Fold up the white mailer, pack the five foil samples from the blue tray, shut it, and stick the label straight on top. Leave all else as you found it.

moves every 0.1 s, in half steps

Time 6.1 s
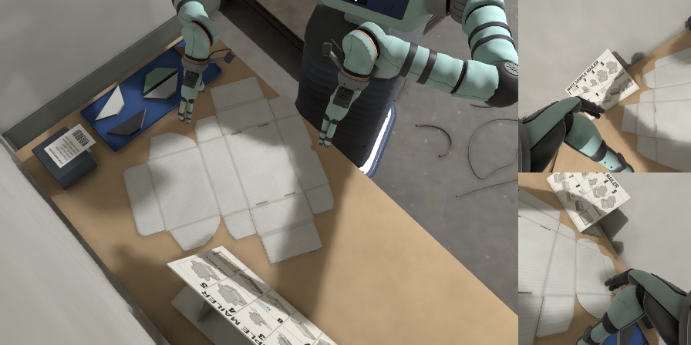C566 R465818440500600500460500408080t513490603i518589604m503590605e455780533 L548772400500600500540500592081t513510603i518411604m503410605e630736404

R503496501 L503498501
hold
B500501498
L504496503 B500502495
B500503493
B499504492
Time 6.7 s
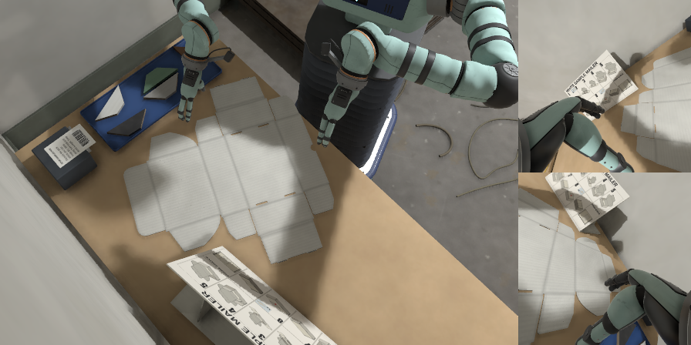C566 R465818441500600500459500409080t513490603i518589604m503590605e456780534 L547772401500600500541500591081t513510603i518411604m503410605e630736403

B499505490
B499505488
B499506486
B500507485
B500507484
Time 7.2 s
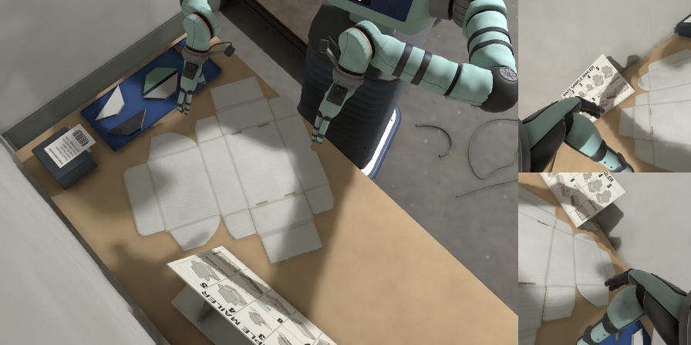C566 R464818447500600500454500411080t513490603i518589604m503590605e460780540 L544772402500600500546500589081t513510603i518411604m503410605e627736401

B499507484
B499508483
B499508483
B499507483
B499507484
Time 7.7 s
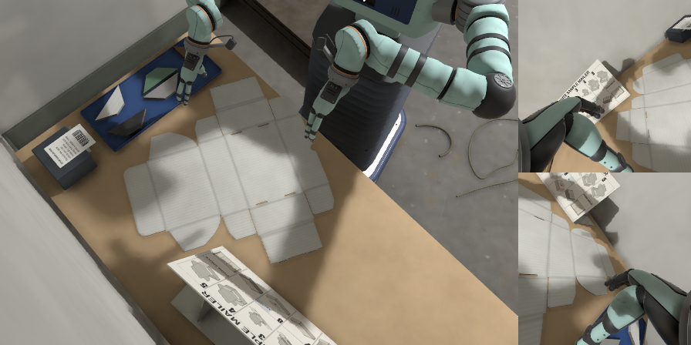C566 R464818454500600500448500414080t513490603i518589604m503590605e465780547 L541772404500600500552500586081t513510603i518411604m503410605e623736397

B499507485
B500507485
B500506486
B499505489
B499504491
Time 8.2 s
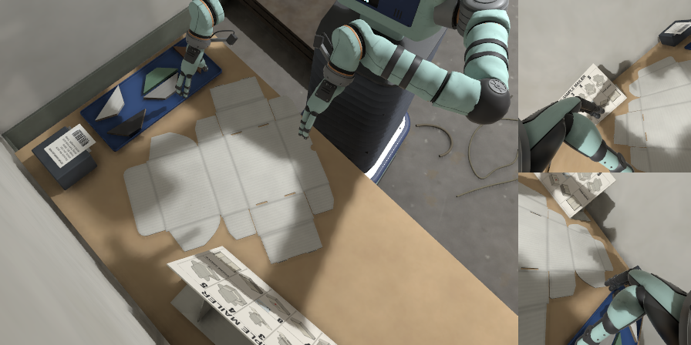C566 R464818459500600500444500417080t513490603i518589604m503590605e470780552 L539772405501600500556500583081t513510603i518411604m503410605e620736394

B500504492
B500503494
B500502496
hold
hold
